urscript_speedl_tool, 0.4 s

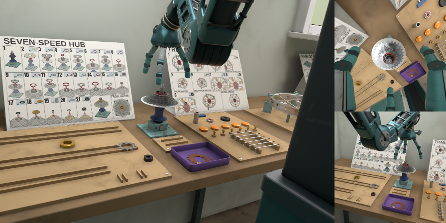R 9 176 903, 4 100 4, 77 -1 -64, 148, tips 0 -84 153, 72 42 153, -72 41 153. Base. Camera 367, 4 32 95, 99 -11 0

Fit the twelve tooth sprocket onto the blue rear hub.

speedl(in_tool([-0.008, 0.002, -0.001, 0.00, 0.00, -0.01]), a=5)
rq_move(29)
set_thumb([0.000, 0.036, 0.000])
set_index([-0.023, -0.014, 0.001])
set_middle([0.023, -0.013, 0.000])
set_base([0.000, 0.000, 0.000])
